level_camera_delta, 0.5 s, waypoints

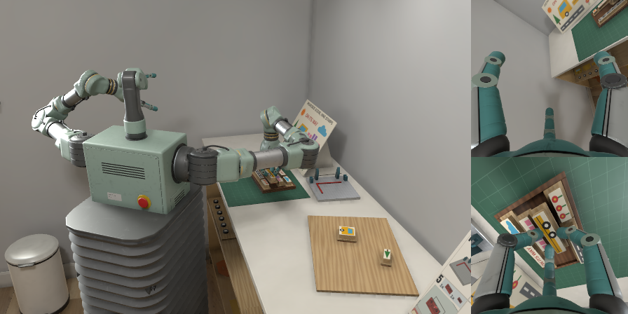R 136 791 1641, 1 100 0, -74 1 68, 26, tips 0 -20 146, 19 11 147, -19 11 146. L -360 481 1728, 74 37 56, 40 43 -81, 142, tips 0 82 147, 71 -41 147, -71 -41 147. Base. Camera 846, -1 40 92, 100 1 0

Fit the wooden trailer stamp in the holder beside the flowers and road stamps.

R501507500500500500485t500502499i496498498m501501500 L500500500 B500500500
